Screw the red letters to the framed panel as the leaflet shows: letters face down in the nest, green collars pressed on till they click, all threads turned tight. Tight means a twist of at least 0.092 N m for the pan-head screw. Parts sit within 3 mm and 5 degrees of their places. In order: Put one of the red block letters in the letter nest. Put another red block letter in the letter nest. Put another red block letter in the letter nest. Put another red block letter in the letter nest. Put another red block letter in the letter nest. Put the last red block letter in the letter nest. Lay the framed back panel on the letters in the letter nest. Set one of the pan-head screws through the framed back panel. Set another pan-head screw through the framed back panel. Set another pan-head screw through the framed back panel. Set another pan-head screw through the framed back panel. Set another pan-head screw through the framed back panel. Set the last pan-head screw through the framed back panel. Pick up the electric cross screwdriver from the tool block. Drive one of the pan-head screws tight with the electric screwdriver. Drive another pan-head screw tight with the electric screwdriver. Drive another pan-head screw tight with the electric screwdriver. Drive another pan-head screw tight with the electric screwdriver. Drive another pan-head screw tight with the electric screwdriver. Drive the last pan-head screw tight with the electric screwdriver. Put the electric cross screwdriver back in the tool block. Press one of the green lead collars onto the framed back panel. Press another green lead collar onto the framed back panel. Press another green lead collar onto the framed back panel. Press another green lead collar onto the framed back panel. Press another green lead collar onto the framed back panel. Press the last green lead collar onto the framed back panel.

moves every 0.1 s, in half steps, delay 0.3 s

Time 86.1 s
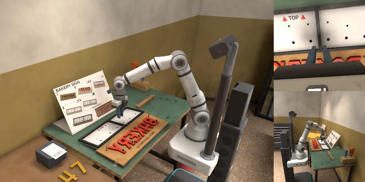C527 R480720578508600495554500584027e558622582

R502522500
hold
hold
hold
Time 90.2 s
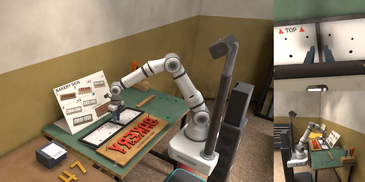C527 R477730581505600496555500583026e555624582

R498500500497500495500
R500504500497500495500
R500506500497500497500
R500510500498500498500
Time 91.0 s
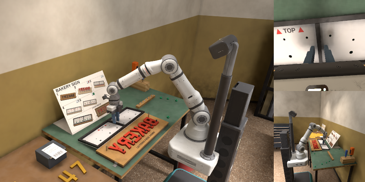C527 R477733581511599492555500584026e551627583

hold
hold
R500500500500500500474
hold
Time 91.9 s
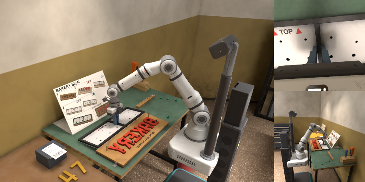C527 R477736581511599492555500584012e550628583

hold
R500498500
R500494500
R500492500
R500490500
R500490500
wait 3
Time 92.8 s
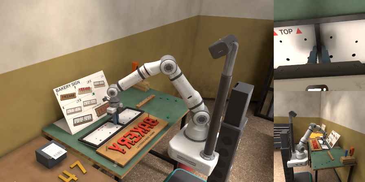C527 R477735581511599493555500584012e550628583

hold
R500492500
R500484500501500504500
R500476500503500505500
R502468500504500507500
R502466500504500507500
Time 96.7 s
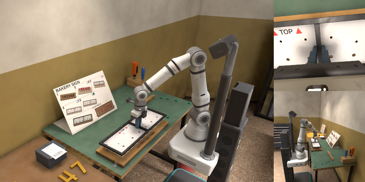C527 R512723556499600500555500584012e586611575

R502506500
R502508500
R500508500
R500508500
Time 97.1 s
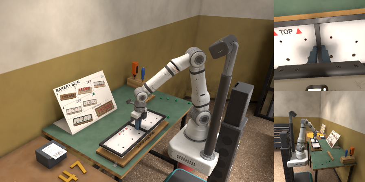C527 R512725556499600500555500584012e585611575

R500508500
R500508500
R500506500
R500506500
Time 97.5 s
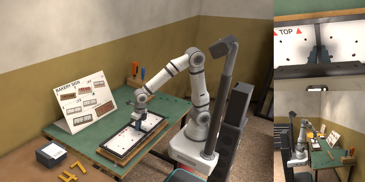C527 R512727556499600500555500584012e584611574

R500506500
R500508500
R500506500
hold
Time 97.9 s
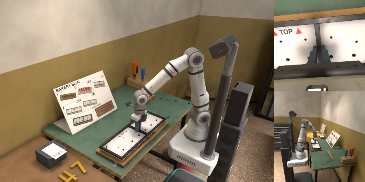C527 R512729556499600500555500584012e582612574

hold
hold
R500504500500500500512
hold
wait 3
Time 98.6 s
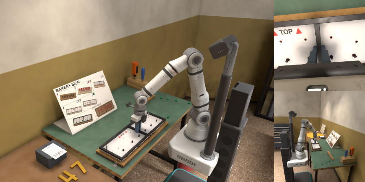C527 R512730556499600500555500584012e582612574

hold
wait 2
R503482503500500500497
R503462512
R503446538500496500500
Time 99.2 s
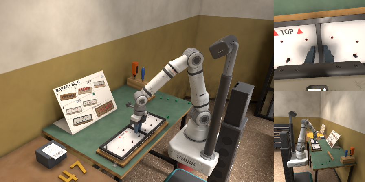C527 R512730556499600500555500583023e582612574

R501450569500490500500
R503474602500486500500
R505498620500484500500
R505514630502484498500
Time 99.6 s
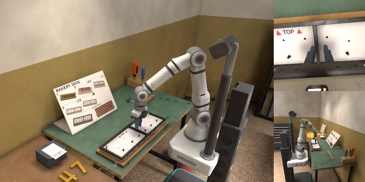C527 R512722563499600500552501585024e588610577

R504514633502482500500
R504516633502482500500
R505516632502482500500
R505516632502482500500
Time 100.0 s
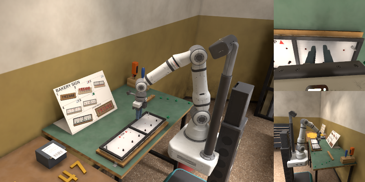C527 R513723591499600499541501591020e589610583

R504516633502482500500
R504514633502482500500
R503516631502482500500
R504514618502484500500
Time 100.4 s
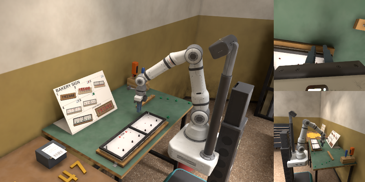C527 R513726618500600498529502596020e585611590

R505512602502486500500
R503508577502490500500
R502506553502494500500
R500504527502496500500
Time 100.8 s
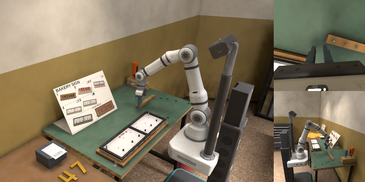C527 R514728638500600498520502598020e579615600

hold
R500500502502500500500
hold
hold
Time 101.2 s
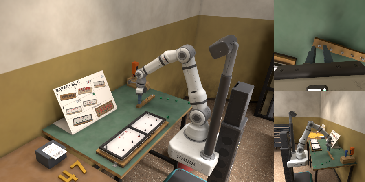C527 R514729645500600499517501599020e577616603

R498508498
R496518499
R496522499
R498518498
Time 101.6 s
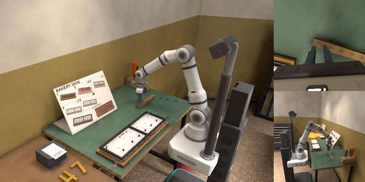C527 R514730645500600500517500599020e577616603

R500510500
hold
hold
R500500500500500500480
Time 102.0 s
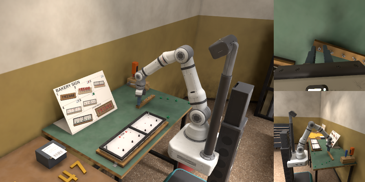C527 R513733645500600499517500599020e575617605

hold
hold
hold
hold
hold
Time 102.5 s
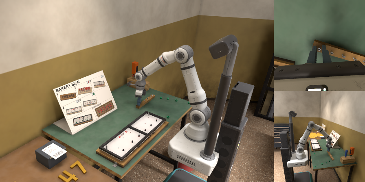C527 R513733645500600499517500599009e575617605

R502476498
R500454490
R492434465500496500500
R485434436500494500500
R476452403500490500500
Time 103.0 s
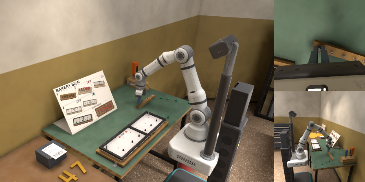C527 R513731645500600499517500599008e577616603

R475476381500488500500
R470494369500488500500
R470496367498488500500
R469496365498488500500
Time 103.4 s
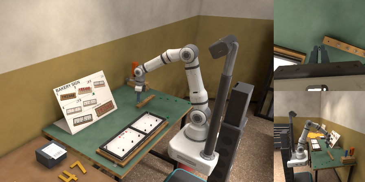C527 R510719627500600500511500599008e582612594

R469496365498488500500
R469496365498488500500
R470496367498488500500
R470496367498488500500
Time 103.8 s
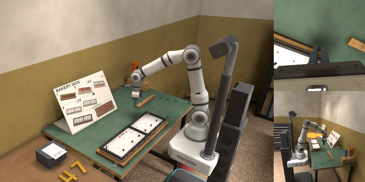C527 R504719604500600501504499600008e582612586

R469496365498488500500
R469496365498486500500
R469496365498486500500
R470496367500488498500
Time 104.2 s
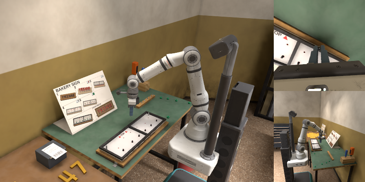C527 R499717577500600501495499600008e579613579

R470496367500488500500
R467498366498488500500
R467498366498488500500
R469498372498488500500
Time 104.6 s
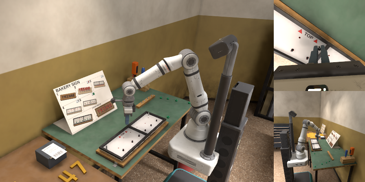C527 R493716550501600501487499599008e572616570

R473504381498488500500
R481524416498492500500
R487546452
R494554483
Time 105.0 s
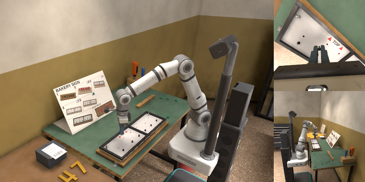C527 R487716521500600501477499597008e564622559

R499544496
R500526500
hold
hold
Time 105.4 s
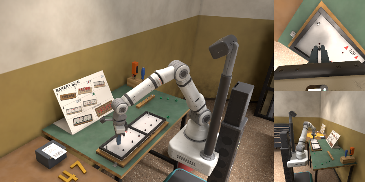C527 R485724515500600500476500597008e559626554

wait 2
R500502502
R500506502
R500508502
R500508500
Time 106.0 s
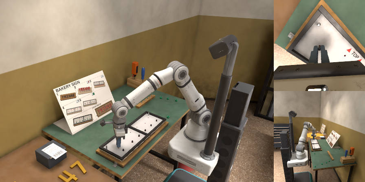C527 R485726515500600500476500597008e559626554

R500506500
R500506500
R500504500
R500504500
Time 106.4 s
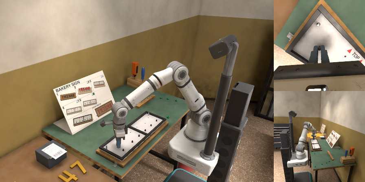C527 R485728515500600500476500597008e558626554

hold
R500502500500506500500
R500502500500544500500
R500502502500588500500
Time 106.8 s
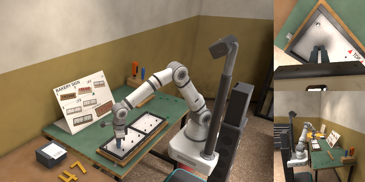C527 R485729515500600500476500597008e558626554

R500502502500614500500
R500502502500612500500
R500502502500574500500
R500502502500532500510
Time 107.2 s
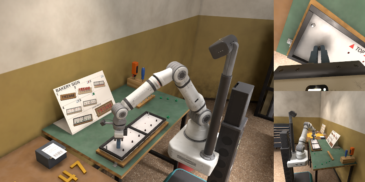C527 R485729515500600501525499597008e558626554

hold
R500502502500502500500
hold
hold
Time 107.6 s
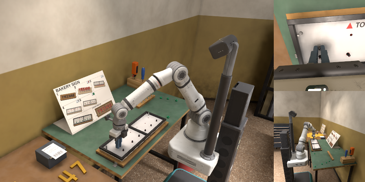C527 R485729515500600500555499584008e558626554

hold
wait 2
R500476502500500500503
R503452512500498500500
R511444547500496500500
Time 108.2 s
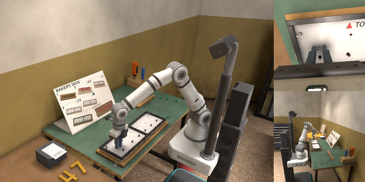C527 R485729516500600501555499583018e558627554

R521458585500492500500
R529480617500490500500
R534498630500490500500
R535510636500488500500
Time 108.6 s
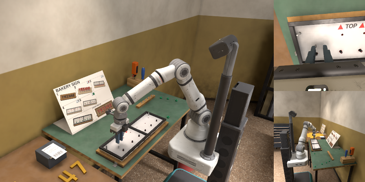C527 R488720527500600500552500586021e564622560

R535510638500488500500
R535510638502488500500
R535510638502488500500
R535510638502488500500
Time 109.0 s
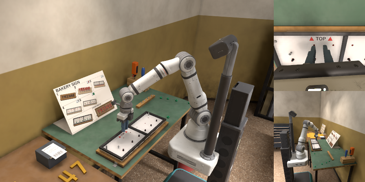C527 R494721551500600499546501589021e572615571

R535510638502488500500
R533510638502488500500
R533512638502488500500
R534510640502488500500
